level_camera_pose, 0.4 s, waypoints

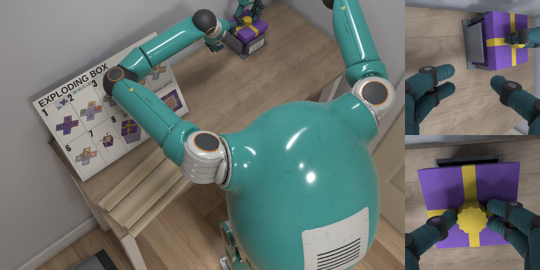R 159 1124 1178, 1 100 0, 78 -1 62, 33, tips 0 -25 145, 12 24 146, -12 25 147. L 74 1087 1050, 30 81 51, 74 -53 41, 40, tips 0 29 145, 12 -28 147, -12 -28 147. Base. Camera 2021, 0 85 52, 100 0 0
R540781545501600500578499562033t500500500i500500500m500500500 L518772512530581551574447541040t500500500i500500500m500500500 B500500500

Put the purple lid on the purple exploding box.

R544769539501600501578499562060t500486500i500514500m500513500 L521768504530581551574447541040t500500501
